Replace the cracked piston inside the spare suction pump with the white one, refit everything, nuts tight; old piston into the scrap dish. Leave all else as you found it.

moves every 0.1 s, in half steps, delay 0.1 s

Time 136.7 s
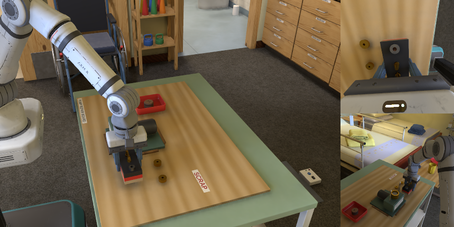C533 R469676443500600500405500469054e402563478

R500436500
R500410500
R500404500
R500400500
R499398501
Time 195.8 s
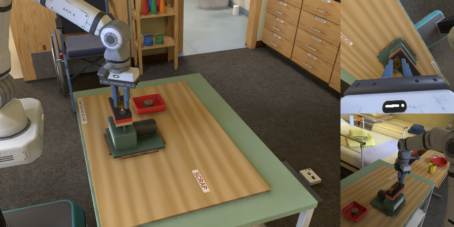C533 R462641475500600500403500526023e380548498

hold
hold
R500500500500544500500
R500500500500590500500
R500500500500610500500
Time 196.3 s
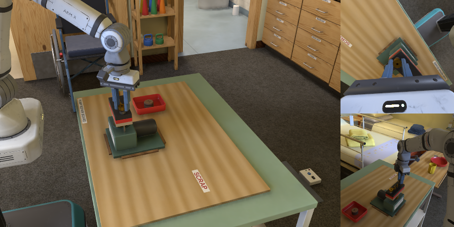C533 R462643476500600500407500538023e380548498

R500500500499610499500
R500500500499610499500
R500500500499612501500
R500500500499612501500
R500500500497610500500
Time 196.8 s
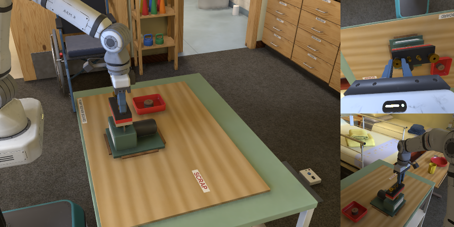C533 R462643476500600500483500599023e380548498

R500500500499610499500
R500500500497610500500
R500500500497610500500
R500500500497610500500
R500500500497612500500
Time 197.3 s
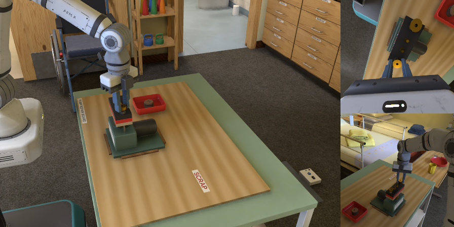C533 R462643476500600500575500566023e380548498

R500500500499612499500
R500500500500610500500
R500500500500610500500
R500500500499612499500
R500500500499612499500
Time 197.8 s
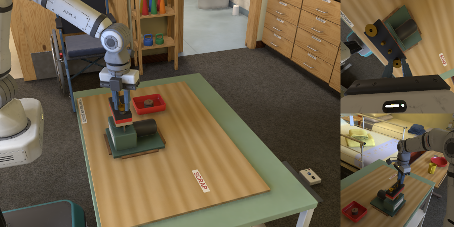C533 R462643476500600500595500470023e380548498

R500500500500610500500
R500500500497610500500
R500500500497610500500
R500500500499604499500
R500500500499566499500
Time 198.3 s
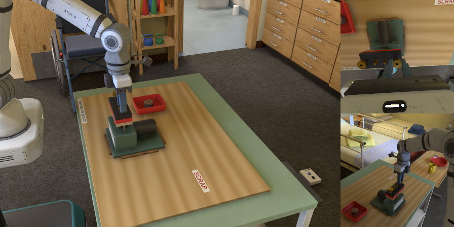C533 R462643476500600500524500403023e380548498

hold
R500500500500504500500
hold
hold
R500500500500500500510
R500500500500500500509
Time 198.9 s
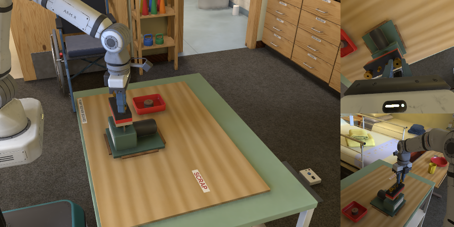C533 R462643476500600500495500400023e380548498

hold
hold
R500500500500492500500
R500500500500456500500
R500500500500418500500
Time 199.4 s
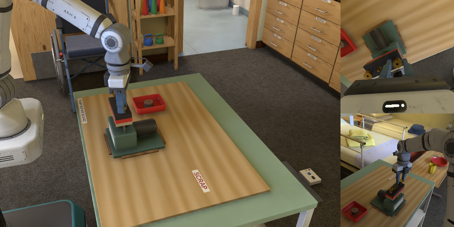C533 R462643476500600500497500400032e380548498

R500500500500398500500
R500498500500394500500
R499498499500394500500
R499500499501394501500
R500500500501394501500
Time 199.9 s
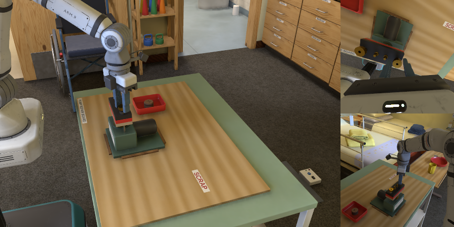C533 R462643476500600500575500434032e380548498

R500500500500394500500
R500500500501394499500
R500500500501394501500
R500500500501394501500
R500500500500394500500
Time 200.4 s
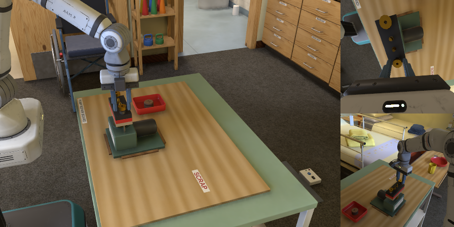C533 R462643475500600500597500525032e380548498

R500498500500394500500
R500498500500394500500
R500500500500394500500
R497500500500394500500
R500500500501394501500
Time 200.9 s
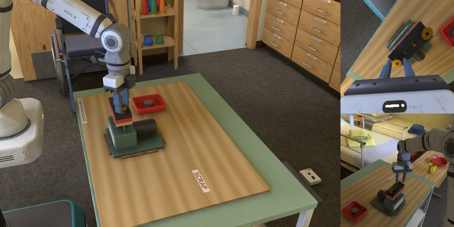C533 R462643476500600500533500595032e380548498

R500500500501394501500
R500500500500394500500
R500498500500394500500
R500498500500394500500
R500500500500394500500
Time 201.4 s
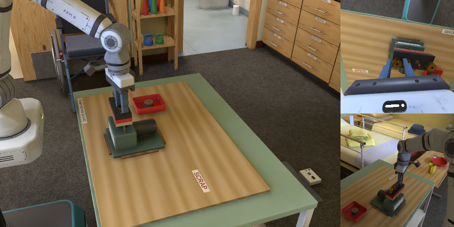C533 R462643476500600500440500580032e380548498

R500500500500394500500
R500500500501394501500
R500500500501394501500
R500500500500394500500
R500498500501394499500
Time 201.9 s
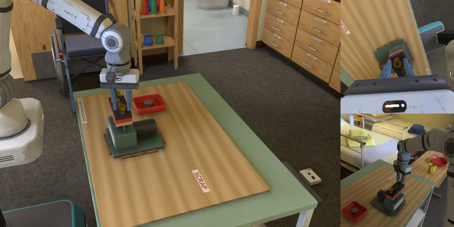C533 R462643476500600500400500494032e380548498

R500498500501400499500
R500500500500436500500
hold
hold
R499500499500500500468
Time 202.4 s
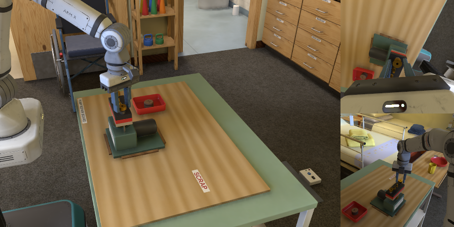C533 R462643476500600500426500433032e380548498

hold
hold
hold
hold
hold
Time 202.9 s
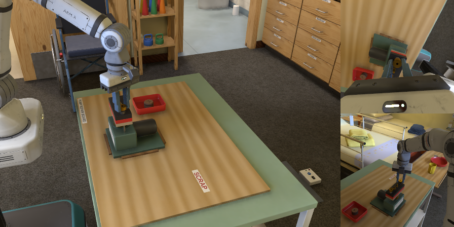C533 R462643476500600500426500433023e380548498

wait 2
R500500500500544500500
R500500500500588500500
R500500500500606500500
R500500500500606500500
R500500500500606500500
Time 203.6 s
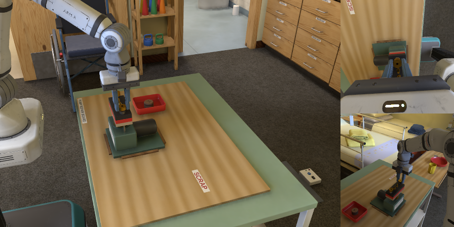C533 R462643476500600500403500478023e380548498

R500500500500606500500
R500500500500606500500
R500500500499606501500
R500500500499606501500
R500500500499606501500
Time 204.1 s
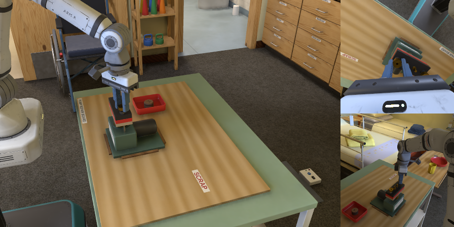C533 R462643476500600500427500568023e380548498

R500500500499606501500
R500500500499606501500
R500500500500606500500
R500500500499606499500
R500500500499606501500
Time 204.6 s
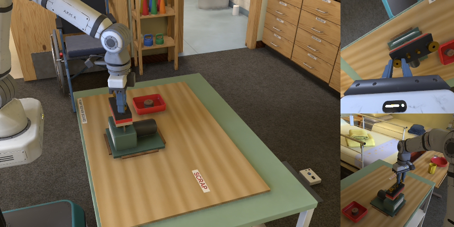C533 R462643476500600501516499599023e380548498

R500500500499606501500
R500500500499608501500
R500500500499608501500
R500500500499606501500
R500500500499606501500
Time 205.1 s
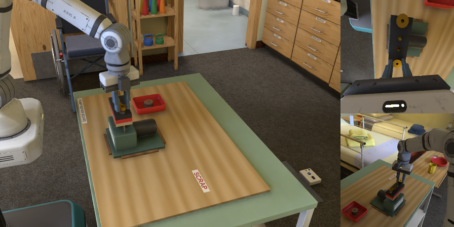C533 R462643476500600501591500541023e380548498

R500500500499606501500
R500500500499606501500
R500500500499606501500
R500500500499606501500
R500500500499606501500
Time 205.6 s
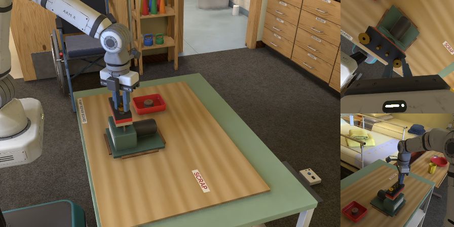C533 R462643476501600500585500447023e380548498

R500500500499606501500
R500500500499606501500
R500500500499600501500
R500500500500564500500
hold
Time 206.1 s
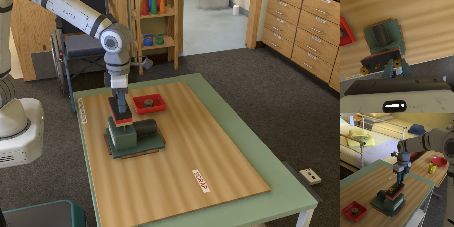C533 R462643476500600500505500400023e380548498

hold
hold
R500500500500500500510
R500500500500500500509
hold
hold
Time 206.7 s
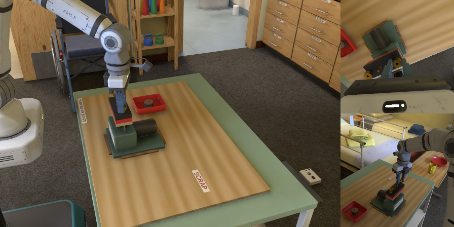C533 R462643476500600500495500400031e380548498

R500498500500476500500
R500498500500434500500
R500500500500406500500
R500500500500396500500
R500500500500394500500
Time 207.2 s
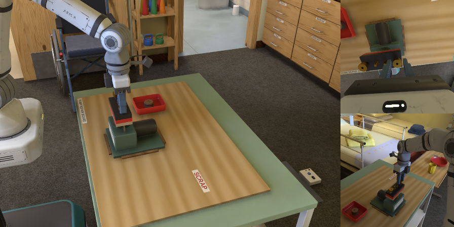C533 R462643476500600500535500406032e380548498

R500500500500394500500
R500500500500394500500
R500500500501394501500
R500498500501394501500
R499500499500394500500
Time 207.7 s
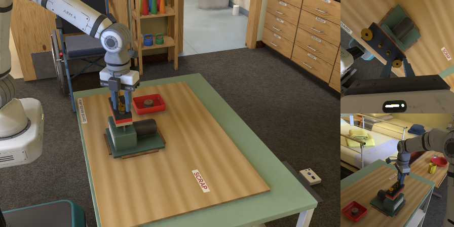C533 R462643476500600500597500477032e380548498

R499500499500394500500
R500500500500394500500
R500500500500394500500
R500500500501394501500
R500498500501394501500
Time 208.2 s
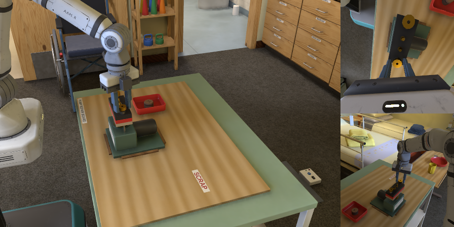C533 R462643476500600500573500568032e380548498

R500500500500394500500
R499500501500394500500
R499498501500394500500
R501500499500394500500
R500500500500394500500
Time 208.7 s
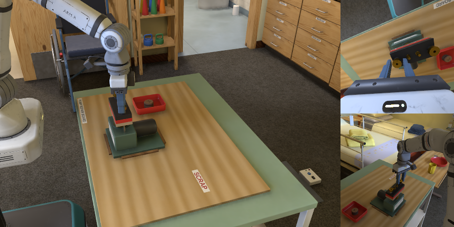C533 R462643476500600500485500599032e380548498

R500500500501394501500
R500500500501392501500
R500500500500394500500
R500498500500394500500
R500498500500394500500
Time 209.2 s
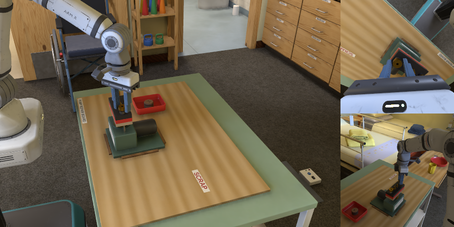C533 R462643476500600500409500542032e380548498

R500500500500394500500
R500500500501394499500
R499500499501394501500
R499500499500418500500
R500500500500458500500
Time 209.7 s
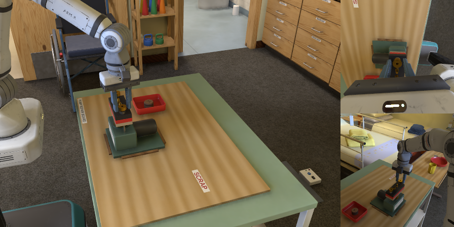C533 R462643475500600500415500448032e380548498

hold
hold
R500500500500502500468
hold
R500500500500500500500
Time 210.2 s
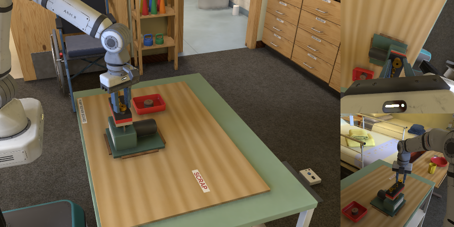C533 R462643475500600500426500433029e380548498

hold
hold
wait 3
R500500500500544500500
R500500500500588500500
R500500500500604500500
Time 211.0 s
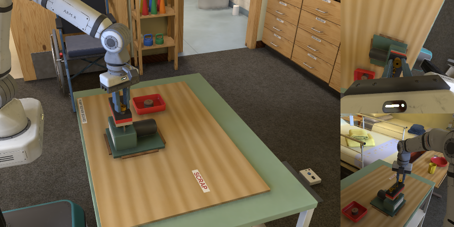C533 R462643476500600500418500442023e380548498

R500500500500606500500
R500500500500606500500
R500500500500606500500
R500500500500606500500
R500500500499606501500
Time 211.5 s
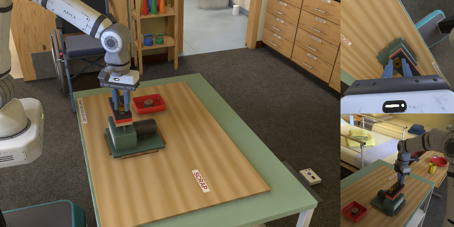C533 R462643476500600500406500535023e380548498

R500500500499606501500
R500500500499606501500
R500500500499606501500
R500500500499606501500
R500500500497606500500
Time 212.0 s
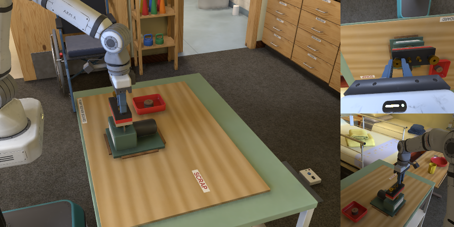C533 R462643476500600501477499597023e380548498

R500500500497606500500
R500500500499606501500
R500500500500606500500
R500500500499606501500
R500500500499608501500
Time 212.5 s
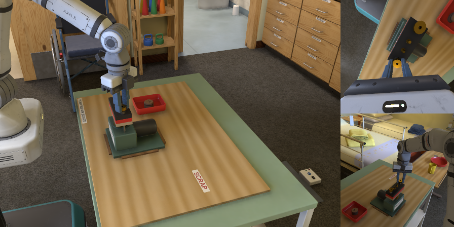C533 R462643476500600501568499573023e380548498

R500500500499608501500
R500500500499606501500
R500500500499606501500
R500500500499606501500
R500500500499606501500
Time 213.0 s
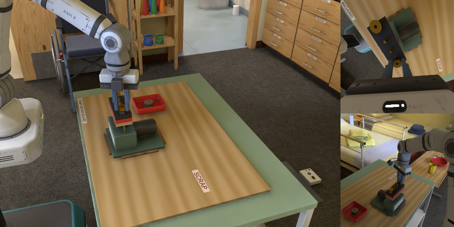C533 R462643476500600501599500483023e380548498

R500500500499606501500
R500500500499606501500
R500500500499606501500
R500500500499606501500
R500500500499600501500
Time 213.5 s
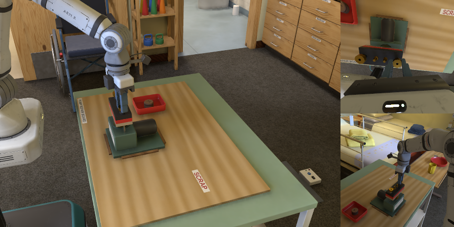C533 R462643476500600500541500409023e380548498

R500500500499564501500
hold
hold
R500500500500500500500
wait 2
R500500500500500500510
R500500500500500500509
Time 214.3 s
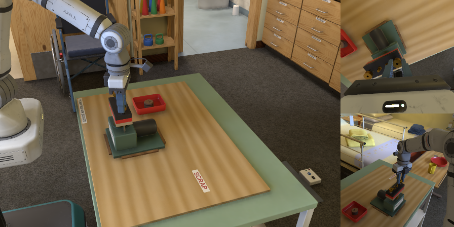C533 R462643476500600500495500400023e380548498

hold
hold
R500500500500492500500
R500500500500456500500
R500498500500418500500
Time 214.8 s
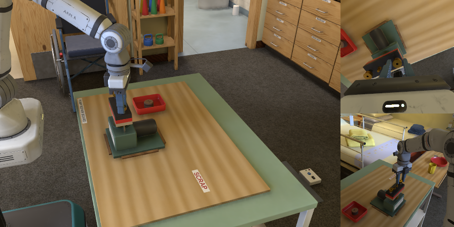C533 R462644476500600500497500400032e380548498

R500498500500398500500
R500500500500394500500
R500500500500394500500
R500500500500394500500
R499500499500394500500
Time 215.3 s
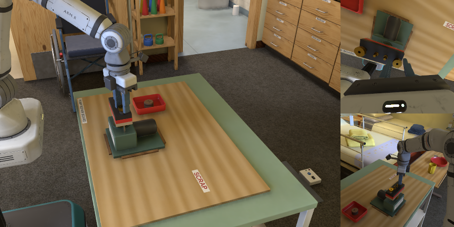C533 R462643476500600500575500434032e380548498

R499500499501394501500
R500500500501394501500
R500500500500394500500
R500498500500394500500
R500498500500394500500
